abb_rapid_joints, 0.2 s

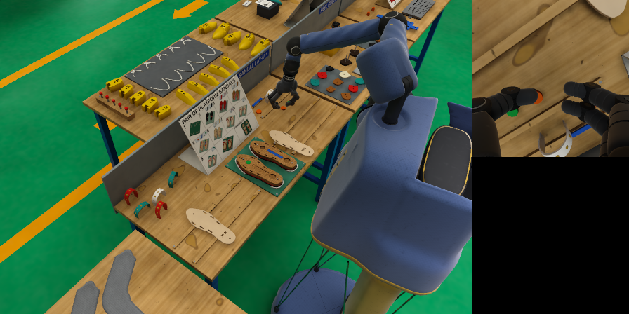R joints 91 82 -112 103 -64 -2 66, 590 -651 51, 7 7 -99, 72 69 10, 36, tips 0 -30 159, 15 28 160, -15 28 160. Torso joints 771. Base. Camera 52 930 1484, 30 -59 -74, -89 -46 0
MoveAbsJ [90.8,82.3,-111.7,103.2,-64.2,-2.5,65.7], vmax, fine, tool0;
g_MoveTo 35.6;
Set_thumb [0.0,-30.0,159.0];
Set_index [15.2,28.3,160.2];
Set_middle [-15.2,27.9,160.5];
Set_torso [771.3];
Set_base [0.0,0.0,0.0];

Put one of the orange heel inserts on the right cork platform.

MoveAbsJ [89.6,83.2,-111.1,99.7,-63.0,-1.2,64.6], vmax, fine, tool0;
g_MoveTo 35.7;
Set_thumb [0.0,-30.1,159.0];
Set_index [15.2,28.4,160.1];
